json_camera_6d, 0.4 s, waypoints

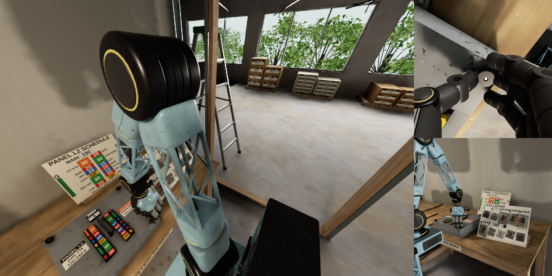R -288 390 707, 0 83 56, 100 4 -6, 19, tips 0 -18 175, 30 13 176, 0 24 179, -30 13 176. Base. Camera 835, 0 -83 -56
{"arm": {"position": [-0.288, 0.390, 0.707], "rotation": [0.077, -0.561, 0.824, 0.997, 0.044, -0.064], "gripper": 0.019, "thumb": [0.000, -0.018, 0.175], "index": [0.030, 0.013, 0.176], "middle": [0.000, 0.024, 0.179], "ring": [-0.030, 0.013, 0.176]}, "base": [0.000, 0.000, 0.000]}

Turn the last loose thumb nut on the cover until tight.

{"arm": {"position": [-0.288, 0.389, 0.708], "rotation": [0.079, -0.561, 0.824, 0.997, 0.042, -0.066], "gripper": 0.021, "thumb": [0.000, -0.020, 0.175], "index": [0.030, 0.013, 0.176], "middle": [0.000, 0.025, 0.179], "ring": [-0.030, 0.013, 0.176]}, "base": [0.000, 0.000, 0.000]}
